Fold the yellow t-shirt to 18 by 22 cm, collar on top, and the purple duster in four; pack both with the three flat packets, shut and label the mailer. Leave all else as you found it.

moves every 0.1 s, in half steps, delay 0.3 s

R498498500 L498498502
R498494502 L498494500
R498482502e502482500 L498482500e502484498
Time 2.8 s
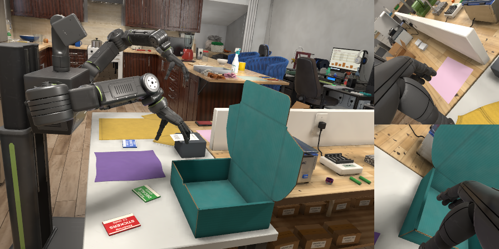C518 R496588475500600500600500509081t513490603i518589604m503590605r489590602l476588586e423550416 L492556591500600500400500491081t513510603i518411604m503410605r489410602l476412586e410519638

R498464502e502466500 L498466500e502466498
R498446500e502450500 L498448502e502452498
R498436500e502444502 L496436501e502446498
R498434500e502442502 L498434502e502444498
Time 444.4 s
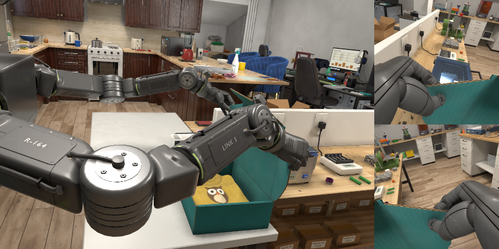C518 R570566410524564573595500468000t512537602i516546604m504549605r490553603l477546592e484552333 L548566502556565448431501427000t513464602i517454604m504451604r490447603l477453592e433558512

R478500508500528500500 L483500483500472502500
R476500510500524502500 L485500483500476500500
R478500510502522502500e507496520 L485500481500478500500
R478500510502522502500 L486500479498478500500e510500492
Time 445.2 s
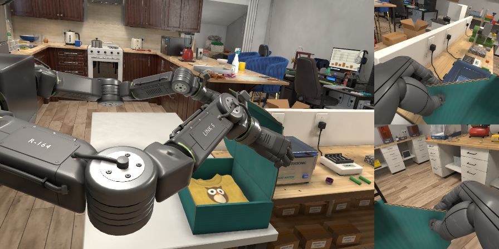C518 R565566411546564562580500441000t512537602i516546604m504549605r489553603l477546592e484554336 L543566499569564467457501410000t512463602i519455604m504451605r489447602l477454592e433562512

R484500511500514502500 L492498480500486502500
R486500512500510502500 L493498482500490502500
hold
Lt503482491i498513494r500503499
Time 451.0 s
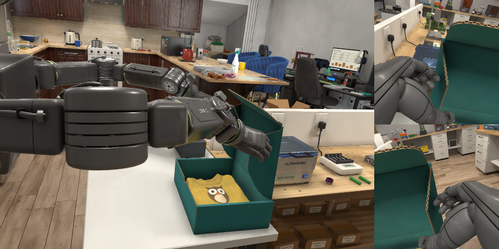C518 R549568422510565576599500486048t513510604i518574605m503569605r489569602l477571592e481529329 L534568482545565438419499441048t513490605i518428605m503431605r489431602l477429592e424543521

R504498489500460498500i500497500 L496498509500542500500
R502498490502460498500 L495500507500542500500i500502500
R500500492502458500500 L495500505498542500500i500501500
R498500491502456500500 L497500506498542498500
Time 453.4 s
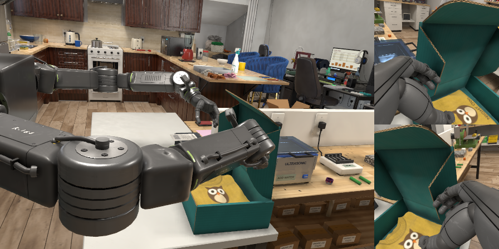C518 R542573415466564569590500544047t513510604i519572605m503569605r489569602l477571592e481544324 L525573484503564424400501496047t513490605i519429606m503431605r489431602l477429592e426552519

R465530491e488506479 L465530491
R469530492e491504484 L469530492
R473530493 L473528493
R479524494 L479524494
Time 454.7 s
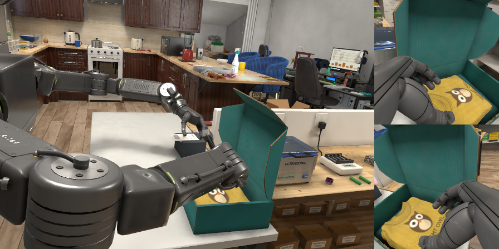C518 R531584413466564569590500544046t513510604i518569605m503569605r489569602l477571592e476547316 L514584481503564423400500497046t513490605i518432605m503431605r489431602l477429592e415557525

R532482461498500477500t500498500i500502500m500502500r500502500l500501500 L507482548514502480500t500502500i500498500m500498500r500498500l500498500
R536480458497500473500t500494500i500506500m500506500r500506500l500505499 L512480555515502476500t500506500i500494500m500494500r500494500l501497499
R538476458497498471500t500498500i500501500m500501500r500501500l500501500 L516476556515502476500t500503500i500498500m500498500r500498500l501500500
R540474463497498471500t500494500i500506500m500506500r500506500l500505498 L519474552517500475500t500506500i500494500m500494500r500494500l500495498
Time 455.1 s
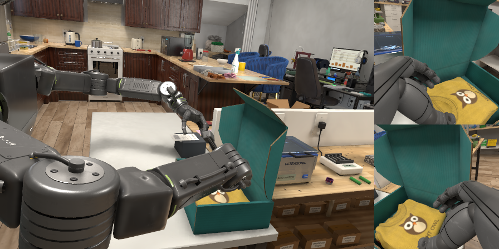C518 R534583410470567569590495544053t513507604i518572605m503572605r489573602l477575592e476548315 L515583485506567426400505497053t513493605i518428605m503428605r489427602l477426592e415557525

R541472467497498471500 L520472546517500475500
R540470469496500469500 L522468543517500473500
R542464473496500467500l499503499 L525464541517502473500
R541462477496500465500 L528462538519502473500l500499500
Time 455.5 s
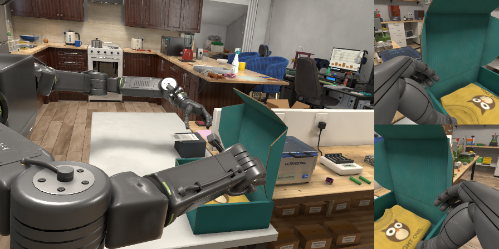C518 R541579403481572567587481545061t513502604i518576605m503577605r489577602l477577591e474549313 L518580495515572432402519499062t512498605i518423605m503423605r489423602l477423591e414557525

R543460480496498465500 L528460536520502471500
R543462486496498465500 L531462530520500471500e522492490
R542466494498498467500e511504518 L534466527520500471500
R542470504498500467500 L537470519520500471500
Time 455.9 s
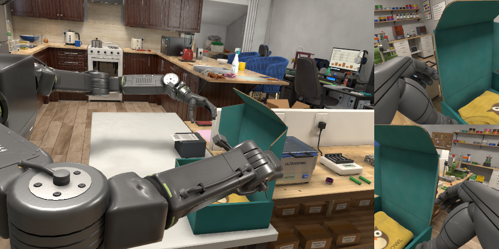C518 R549574399494575565582466546066t513500604i518579605m503579605r489579602l477580590e474549312 L523574502525575439406534503067t512500605i518421605m503421605r489421602l477419590e416557524

R543474512498500467500 L543476512520500471500
R543478522496500465500 L546478503518502471500
R543482529496500465500 L552482495518502471500
R542488534496498467500 L553486488517502473500
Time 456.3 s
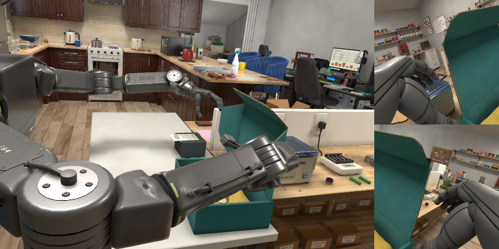C518 R556569398508576564574452548066t513500604i518579605m503579605r489579602l477580590e475550315 L530569506537576448413548508067t512500605i518421605m503421605r489420602l477420590e420556523

R542492536497498471500 L556492484517500475500
R541496542498500479500 L557498480
R538502546 L557502476
R528504548 L548504470503500496500
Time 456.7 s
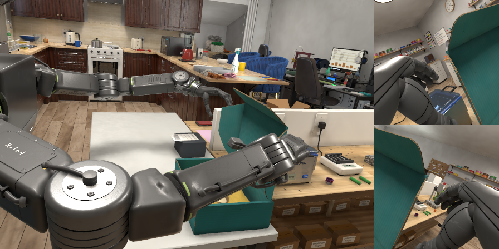C518 R564566403522575563563440550066t513500604i518579605m503579605r489579602l477580590e479552321 L539566506549575455421560514067t512500605i518421605m503421605r489420602l477420590e427558518

R518504546 L537504466
R507504540500500498500 L522504468
R498502532 L511502472
R493500525 L504500476
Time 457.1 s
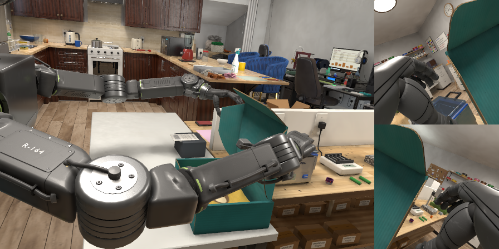C518 R571567410527574562559437550066t513500604i518579605m503579605r489579602l477580590e483555331 L548567502553573457425564517067t512500605i518421605m503421605r489420602l477420590e436557510

R490500519 L500500478
R488500520502500502500 L499500475498500500500
R486498522503498505500e506494513 L499500475496502501500
R485498524503496505500 L497498473495502503500
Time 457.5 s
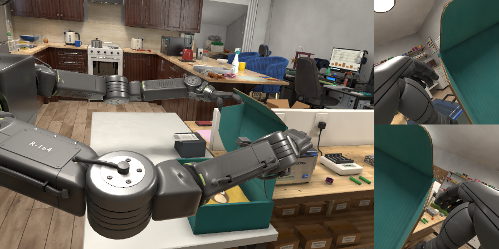C518 R571567415527573562558436550066t513500604i518579605m503579605r489579602l477580590e484556336 L551568498553573458425564517067t512500605i518421605m503421605r489420602l477420590e439557506

R485498526503496507500 L498498469495504505500
R485498528503496507500 L498498467495504505500
R482496529503496507500 L498496467495504505500
R485496528503496507500t501500501 L498496467495504505500
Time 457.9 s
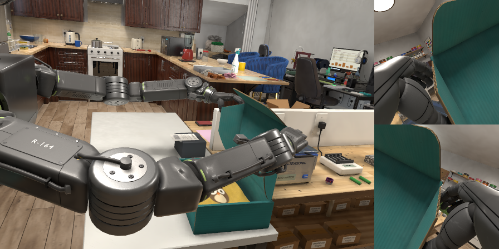C518 R570568419525573564559437550066t512500604i518579605m503579605r489579602l477580590e484555337 L551568494552573456424563516067t512500605i518421605m503421605r489420602l477420590e439558506

R485496528503496507500 L500496469493504503500
R487498524503496507500t502501501 L499498473493504503500t502499500
R488498518 L500498478493504503500t503498500
R492498513501498504500t503504501 L499498484
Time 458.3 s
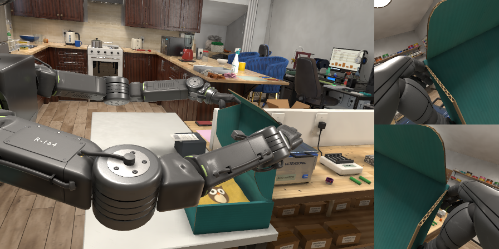C518 R568567423520573565561438550068t511498604i518579605m503579605r489579602l477580590e485554339 L552568489549573453423561516068t511502604i518421605m503421605r489420602l477420590e440558505

Rt504505501 Lt504495501
Rt503504501 Lt504495501
Rt502510501i500496500m500498500
Rt502516502i500493501m500496500 Lt505494501
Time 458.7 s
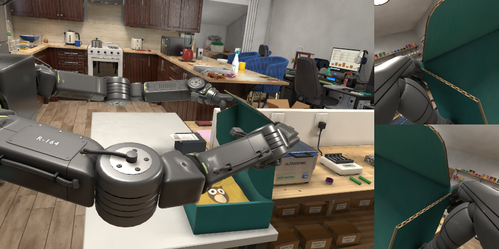C518 R567567426517573566562440551071t511496604i518579605m503579605r489579602l477580590e485554341 L552568486546573449422561516070t511503604i517421605m503421605r489420602l477420590e441558504

Rt502519501i500492501m500495500
Rt502514501i500496501m500498500 Lt505493502
Rt503508500i501500500 Lt504492502i500500501
Rt503503500i500503500m500502500 Lt504492501
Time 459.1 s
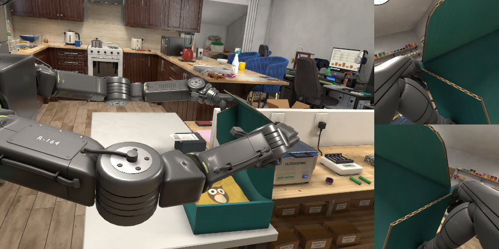C518 R566567426516573566562440551059t510503605i517573606m503576605r489579602l477580590e486554341 L552568486546573449422561516070t512503604i518421605m503421605r489420602l477420590e441558504

Rt503501500 Lt504492501
Rt503500500i500503500m500502500 Lt501491501i500504500m500502500
Rt503500500m500502500 Lt501482501i500510500m500505500
Rt503499500 Lt501474500i500513500m500507500
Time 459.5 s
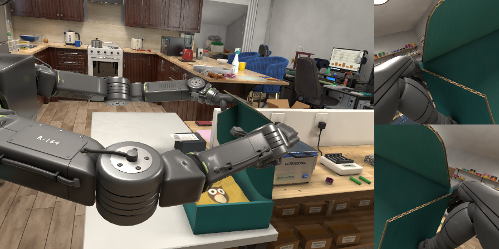C518 R567567426516573566562440551058t510504605i517574606m503576605r489579602l477580590e486554341 L552568486546573449422561516069t513502605i517420606m503421605r489420602l477420590e441558504

Rt503500500i500497499m500497500r500490500l500491502 Lt502479499i500509500m500504499
Rm500497500 Lt503488499i500502500m500501500
Rt504501501i500502500m500501500r500502500l500501500 Lt503499500i500496500m500498500
Rl500507498 Lt503504500i500494500m500497500
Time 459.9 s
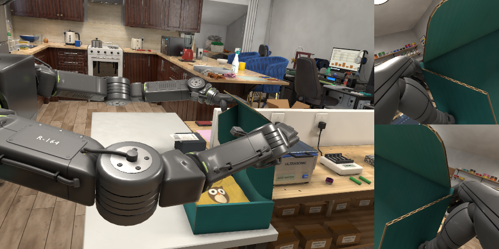C518 R566567426516573566562440551064t509501604i517576606m503578605r489579602l477580590e486554341 L552568486546573449422560516049t510490606i517431606m503426605r489420602l477420590e441558504

Rt504503501i500499500m500499500r500497500l500497500 L496498497500500500500t503504500m500497500
Rt504499500i500502500m500502500r500503500l500502499 L496498497t503505500i501496500m500497500
Lt503505500i501497500
Rt505500500 Lt503507500m500501500r500504500l500503501
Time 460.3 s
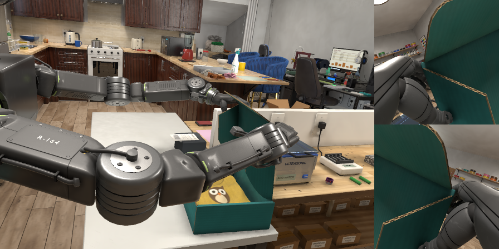C518 R566567426516573566562440551065t509500604i517577606m503578605r489578602l477578590e486554341 L552568486546573449422561516051t509490605i517427606m503425605r489420602l477420590e441558504

Lt504509499i500496499m500498500r501500500l501500500
Rt506502501 Lt505509499r500499500l500499500
Lt506507500r500498500
Lt506505500i500499500
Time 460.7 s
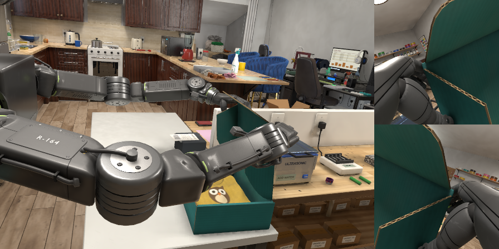C518 R566567426516573566562440551068t510498604i517579606m503579605r489580603l477578591e486554341 L552567486546573449422560516061t509497604i518424606m503423605r489423602l477421590e441558503

Rt505503501 L496498497t506502500
R494498501t503503501i500501500r500499500 L494498497t506500500
R488498500t501508501i500498500m500498500 L489498494t506498501e492498509
R478498498500500498500t501515501i500494500m500496500l500501500 L479498492500500498500t503497501i500501500r500501500l499500500
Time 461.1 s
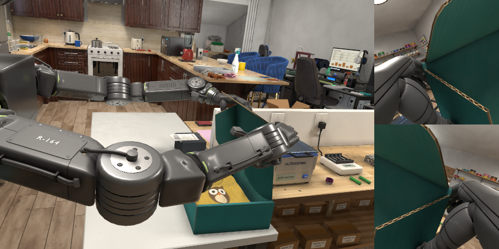C518 R566567426516573566562440551069t512497604i517579606m503579605r489580603l477578591e486554341 L552567486546573449422560516071t511504604i518421605m503421605r489421602l477420590e441558503

R470498496t502526500i500488501m500493500 L471498491t502490501i500504500m500502500l499500500
R463498493500498498500t504526498i500488500m500493500r500499500 L464498487502502498500t501483501i500507501m500504500r500502500l500501500
R461498493500498498500t504495499i500504499m500502500 L462500487t503474500i500512501m500507500r500501500
R459500492498498498500t504487499m500504500r500498500l500499500 L460502486r500506500l500504501
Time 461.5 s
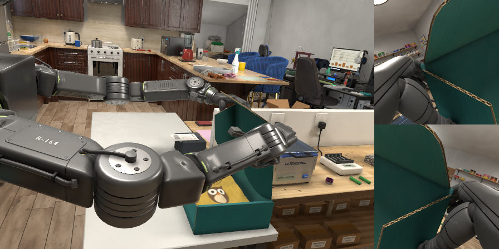C518 R565567426517573566561440551060t509504605i517575606m503577605r489579602l477579590e485554340 L550567485546573449422561517069t511503604i518421605m503421605r489421602l477421590e440558505

R458502494498498498500t505483499i501511499m500504500 L461504489500502498500t504488500i500505500r500506500
R458504494498498498500t507491499i500503500m500501500r500498500e491488470 L461502489t502498500i500500499l500502500
R461506493500498498500t507496500i500499500l500499501e491492472 L461504489503502496500t500504500i500497500m500499500r500498500l500497499
R461508491500498498500t505501501i500498500r500498500e489494471 L462506487t499500500i500502500m500503500r500499500l500503500
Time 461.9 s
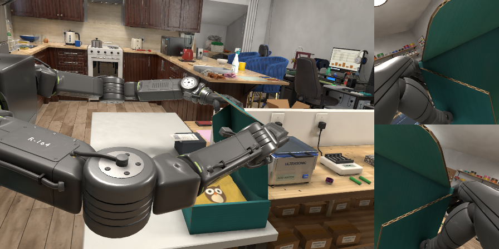C518 R559567425517573566560440552060t509503604i517576605m503576605r489578602l477578590e484553334 L545568484546574450422560518045t510487605i517432606m503428605r490425602l477427592e434559511

R461510493500498498500t503512501i500495500m500498500r500495500l500495501e489496473 L461508489502502498500t500499500i500502500m500502500r500499500l499498499
R461510493498498498500t502513501e490494476 L461510489t501500500i500501500m500501500r500499500l500499500
R461510493m500498500e490494476 L461512489502502498500t503501500i500498500m500498500r500498500l500495499
R463512493500498498500e488496475 L463514489502504498500i500499500m500499500l499495499
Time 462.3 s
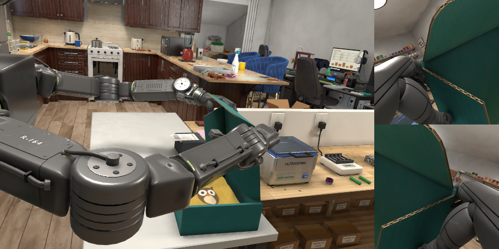C518 R553569423517574565559439553065t511498604i518576605m503576605r489575602l477576591e482550327 L538569482546574451423561519045t507489605i517433606m503430605r490426602l478432593e427560517

R465512493501498494500t503509500i500496500m500496500r500496500l500497500e492498480 L467514490503502494500t504503500i500497500m500497500r500498500l499495499
R469512494501498492500 L471512491501502492500t504503501r501500500
R472512495502498490500t503508500i500496500m500496500r500496500l500497500 L475514491502500490500t505503501i500497500r500501500
R478510496502500490500t503506500l500498500 L479512492502500490500t506502501
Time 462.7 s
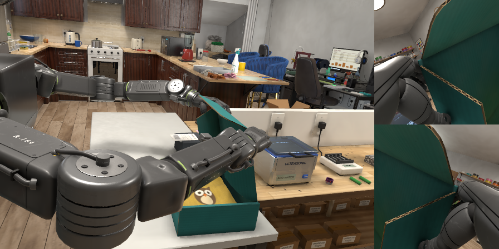C518 R547571422518574565557438554055t510506604i517572605m503574605r489571602l477572592e480549323 L533571481546574451424562521048t507490604i517431606m503428605r489424602l477427592e422561520

Rt503504500i500500501m500499500
Rt503502500i500502500 L491504496i501500501
Rt503500501m500501500 L496502499500500498500t505499501
R496500501
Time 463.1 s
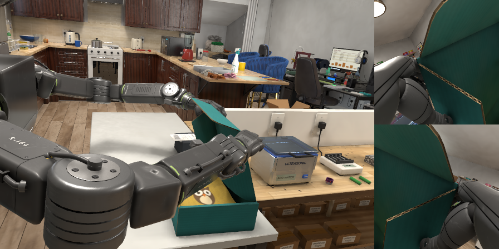C518 R544573421521572566554435554048t510509604i517569605m503570605r489567602l477569592e479549320 L530573480550572452427565522054t508494605i517428606m503426605r490425602l477426592e419564521

Ri500501500 L496500497t505499500i500497499m500501500r500503500l500501500
Rt503500500 Lt504487499i499503499m500504500r500505500l500503500
Lt504473496i499511499m500508499l500502500
L498498498t505468494i499515499m500509499l499500499
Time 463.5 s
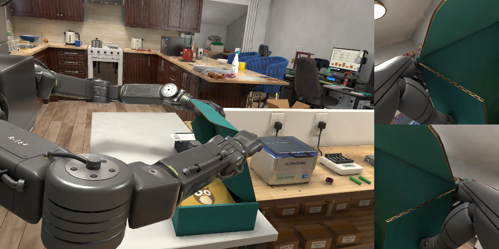C518 R544573421521572566553435554051t510507605i517571605m503571605r489567602l477569592e478549320 L529573480550572452428565522054t510494605i518428607m503426605r490425602l477426592e419564521

Lt503483497i500506499m500503499l499498499
Ri500501500 Lt503488497i500510498m500511499r500506500l499503498
Lt502496499i501506499r500511500l499508498
Lt502499499i501505499m500508500r500513500l499511498
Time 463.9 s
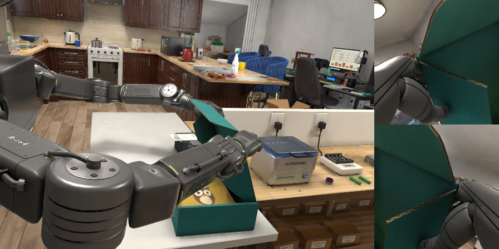C518 R544573421521572566553435554052t510506604i517571605m503571605r489567602l477569592e478549320 L529573480550572452427565522026t511475603i517438605m503435604r490430602l478431593e418564521

Lt502499500i501502500m500502501
Lt502500500i500501500m500499501r500505500
Lt502501501i500499501
Lt502501500i500499500m500498500
